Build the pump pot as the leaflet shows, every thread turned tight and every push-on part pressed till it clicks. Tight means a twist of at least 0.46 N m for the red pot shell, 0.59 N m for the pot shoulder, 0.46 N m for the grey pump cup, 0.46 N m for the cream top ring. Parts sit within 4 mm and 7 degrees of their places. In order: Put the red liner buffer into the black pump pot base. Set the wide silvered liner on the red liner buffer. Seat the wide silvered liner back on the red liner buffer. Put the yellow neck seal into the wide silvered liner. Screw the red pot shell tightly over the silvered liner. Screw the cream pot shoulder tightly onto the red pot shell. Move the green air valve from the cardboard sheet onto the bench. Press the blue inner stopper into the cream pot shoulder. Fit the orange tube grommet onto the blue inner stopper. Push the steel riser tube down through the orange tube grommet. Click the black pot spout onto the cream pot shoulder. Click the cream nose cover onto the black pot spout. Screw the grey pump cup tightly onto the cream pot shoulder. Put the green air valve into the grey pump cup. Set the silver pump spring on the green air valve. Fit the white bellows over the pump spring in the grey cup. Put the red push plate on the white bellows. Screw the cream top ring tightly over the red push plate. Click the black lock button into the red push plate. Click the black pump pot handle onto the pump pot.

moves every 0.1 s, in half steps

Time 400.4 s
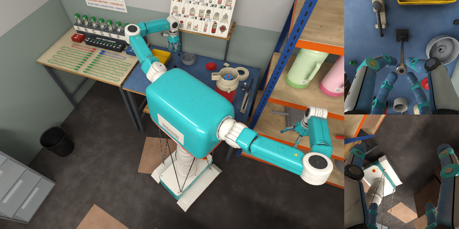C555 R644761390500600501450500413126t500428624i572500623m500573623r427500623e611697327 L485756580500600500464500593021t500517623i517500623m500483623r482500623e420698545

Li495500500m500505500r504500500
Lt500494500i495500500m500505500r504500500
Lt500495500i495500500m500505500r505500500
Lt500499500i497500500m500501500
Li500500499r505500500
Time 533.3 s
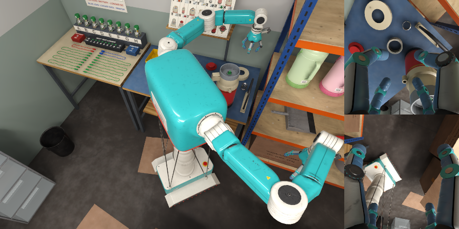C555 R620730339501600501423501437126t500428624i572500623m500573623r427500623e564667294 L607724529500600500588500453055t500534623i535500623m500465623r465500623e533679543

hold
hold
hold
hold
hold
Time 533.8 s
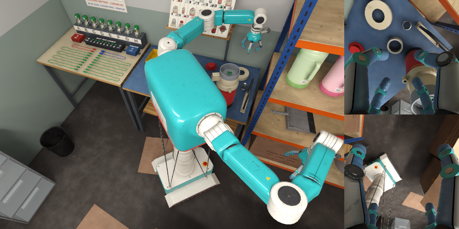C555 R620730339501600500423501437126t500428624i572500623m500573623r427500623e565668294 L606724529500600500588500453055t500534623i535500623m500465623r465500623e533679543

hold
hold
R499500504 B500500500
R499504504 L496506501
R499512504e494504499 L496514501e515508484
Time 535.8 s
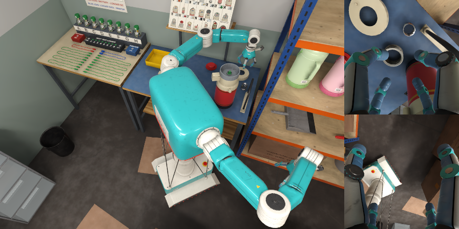C555 R620762339501600500423501437126t500428624i572500623m500573623r427500623e564695294 L606757529500600500588500453055t500534623i535500623m500465623r465500623e533711545

R499538506e497524504 L498538502e514532488
R499540506e497524504 L498538502e514534488
R499538504e497522506 L498538502e516534489
R499536504e497522506 L498538502e516534489
R499534504e499520506 L498536502e516532491
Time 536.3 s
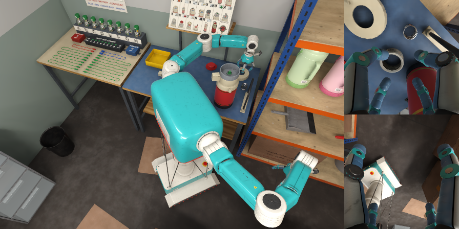C555 R620773339501600500422501437126t500428624i572500623m500573623r427500623e564702295 L606767529500600500588500453055t500534623i535500623m500465623r465500623e533721546

R499532506e499520506 L498532502e514528488
R501536506500500500500e499522508 L498536502e516532491
R499542506e499524508 L498544500e516538491
R497544504e499522508 L496544499e516540491
R499538506e498520510 L498540502e516536493
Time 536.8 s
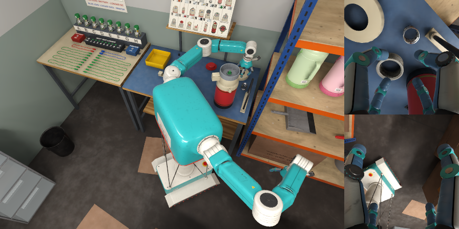C555 R620783339501600500422501437126t500428624i572500623m500573623r427500623e564709297 L606778529500600500588500452055t500534623i535500623m500465623r465500623e534732547

R497542504e500520512 L497542504e516538493
R499544504e500522512 L498544502e516540493
R500544502e500522512 L498544500e516542493
R499540504e500522512 L498542500e516540493
R497534504e498520512 L496536501e515536495
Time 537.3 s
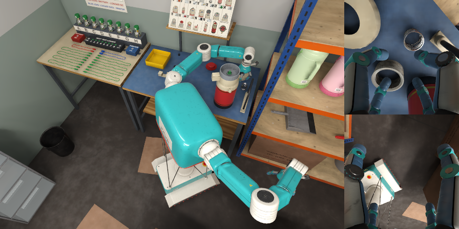C555 R620794339501600500422501437126t500428624i572500623m500573623r427500623e564714301 L606789529500600500588500453055t500534623i535500623m500465623r465500623e534743549

R497528504e496518513 L496528501e515532495
R499520504e499514508 L498520502e516522493
Re500510502
hold
hold
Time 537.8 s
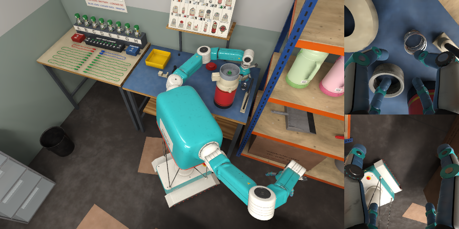C555 R620798339501600500422501437126t500428624i572500623m500573623r427500623e563716303 L606793529500600500588500453055t500534623i535500623m500465623r465500623e534749550

hold
hold
L513498506
L527496509
L530506491
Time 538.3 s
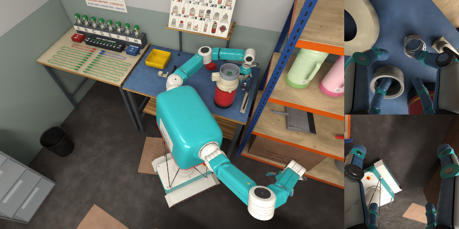C555 R620798339501600500422501437126t500428624i572500623m500573623r427500623e563716303 L609792530500600500588500453055t500534623i535500623m500465623r465500623e537749548

L525518472
L515528474
L505532485
L499524496
hold
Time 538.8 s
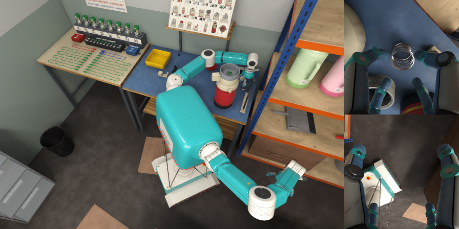C555 R620799339501600500422501437126t500428624i572500623m500573623r427500623e563716303 L613798525500600500588500453055t500534623i535500623m500465623r465500623e541751543

L498502500
hold
L498504502
L498516502
L500528502t500498500i497500500m500503500r503500500
L500534502t500497500i495500499m500504500r504500500
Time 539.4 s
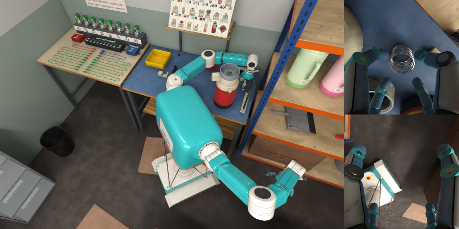C555 R620799339501600500422501437126t500428624i572500623m500573623r427500623e563716303 L613801525500600500588500453055t500534623i535500623m500466623r465500623e541753543

L500532500i497500500m500502500r502500500
L498520500t500498500i496500500m500503500r503500500
L498508502t500494499i491500498m500508498r508500498
Lt500500501i501500501m500500501r500500501
Lt500498501i498500501m500502501r502500501
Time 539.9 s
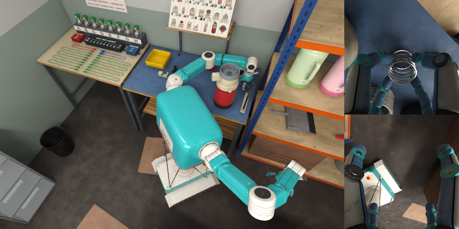C555 R620799339501600500422501437126t500428624i572500623m500573623r427500623e563716303 L614805525500600500588500453043t500529622i527500622m500472622r472500622e541755543

Lt500497501i502500501m500502501r498500501
Lt500495500m500504500
Lt500494500m500505500
Lt500497499i496500499m500503499r504500499
Lt500494497i490500497m500508497r509500497
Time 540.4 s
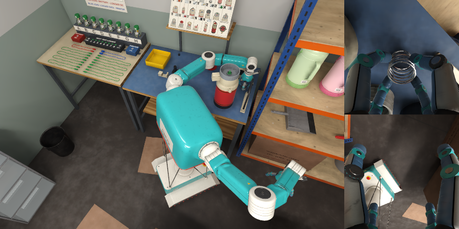C555 R620799339501600500422501437126t500428624i572500623m500573623r427500623e563716303 L614805525500600500588500453040t500526624i529500623m500472624r470500623e541755543

Lt500491496i486500496m500514495r514500496
Li487500495m500515494
Li488500496
Lm500514495
Li489500496
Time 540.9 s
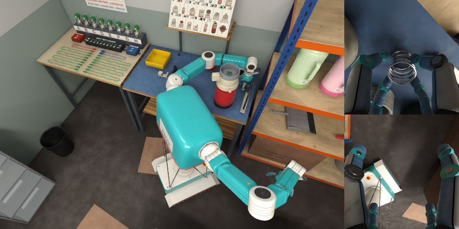C555 R620799339501600500422501437126t500428624i572500623m500573623r427500623e563716303 L614805525500600500588500453038t500525623i525500622m500474623r473500622e541755543

hold
hold
L498478502
L498452502
L498422502
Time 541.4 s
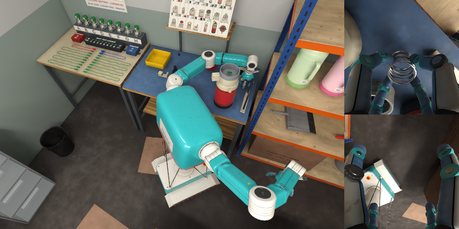C555 R620799339501600500422501437126t500428624i572500623m500573623r427500623e563716303 L614800525500600500588500453038t500525623i526500622m500474623r473500622e541753543

L496402501
L492386501500502500500
L487378502500504500500
L481374503500504500500
L475374502500504500500e496406469
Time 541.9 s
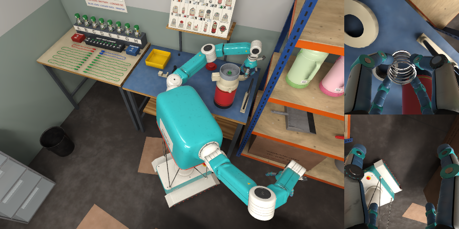C555 R620799339501600500422501437126t500428624i572500623m500573623r427500623e563716303 L611769525500600500587500451038t500525623i526500622m500474623r473500622e541737541

L465378500500506500500e485394469
L453380500500506500500e473394471
L436394496500510500500e460406483
L422402492498512500500e447414490
L420404479498514502500e449418479
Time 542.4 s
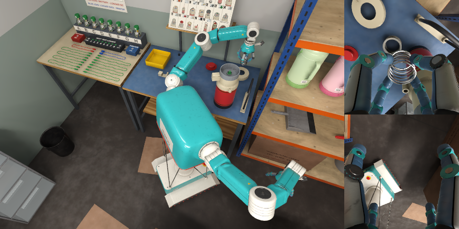C555 R620799339501600500422501437126t500428624i572500623m500573623r427500623e563716303 L597738523500600500583500444038t500525623i526500622m500474623r473500622e528711540

L425406464500518502500e458422464
L434418439500520500500e467432457
L437438419500520500500e474440455
L435468409500520502500e481454462
L437496413500518502500e484470475
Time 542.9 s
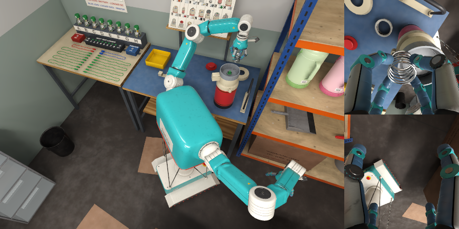C555 R620798339501600500422501437126t500428624i572500623m500573623r427500623e563716303 L579719505500600501571501430038t500525623i526500622m500474623r473500622e515695535

L450520438498514500500
L468530464498510500500
L485522483
hold
hold
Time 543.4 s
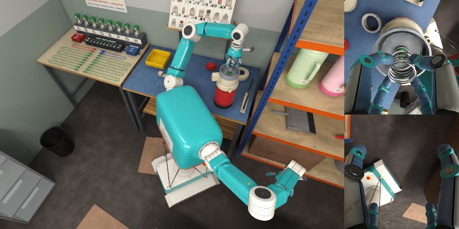C555 R620799339501600500422501437126t500428624i572500623m500573623r427500623e563716303 L572723495500600501565500424038t500525623i526500622m500474623r473500622e512694536

hold
L497504504i489499496r511499496
L498508502
L496510501
L495512503i489499496r511499496
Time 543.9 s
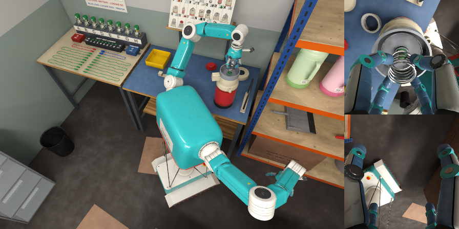C555 R620799339501600500422501437126t500428624i572500623m500573623r427500623e563716303 L572724495500600500565500424038t500525623i526500622m500474623r474500622e512694537

L495512503i489499496r511499496
L496512501i489499496r511499496
L496512501i489499496r511499496
L495512503i489499496r511499496
L495510503i489499496r511499496
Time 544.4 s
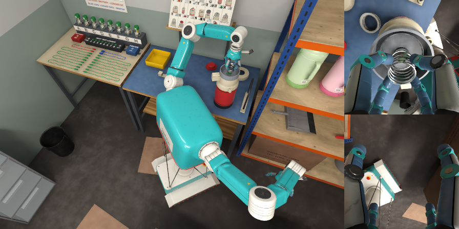C555 R620799339501600500422501437126t500428624i572500623m500573623r427500623e563716303 L571727495500600500565500424038t500525623i526500622m500474623r474500622e511695538

L494510501i489498496r511498496
L496512501i489498496r511498496
L495512503i489498496r511498496
L495512503i489498496r511498496
L498510502i489498496r511498496
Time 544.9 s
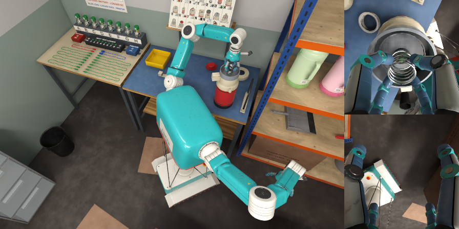C555 R620799339501600500422501437126t500428624i572500623m500573623r427500623e563716303 L571730495500600500565500424038t500525623i526500622m500474623r474500622e511696539

L498510502i489498496r511498496
L498510502i489498496r511498496
L498510502i489498496r511498496
L498510502i489498496r511498496
L498508502i489498496r511498496
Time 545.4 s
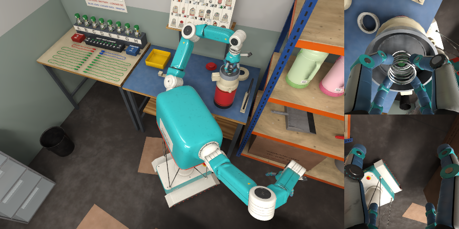C555 R620799339501600500422501437126t500428624i572500623m500573623r427500623e563716303 L571732495500600500565500424038t500525623i526500622m500474623r474500622e511697540

L497508504i489498496r511498496
L495508503i489498496r511498496
L496508501i489498496r511498496
L498508502i489498496r511498496
L498508502i489498496r511498496
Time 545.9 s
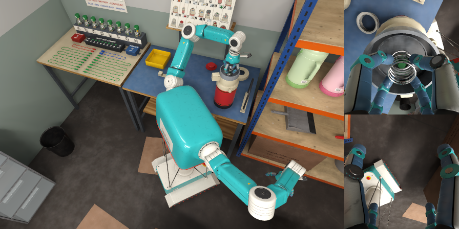C555 R620799339501600500422501437126t500428624i572500623m500573623r427500623e563716303 L571734495500600500565500424038t500525623i525500622m500474623r474500622e511697540

L498508502i489498496r511498496
L498502502i489498497r511498497
Li489498497r511498497
Li489498496r511498496
Li489498496r511498496
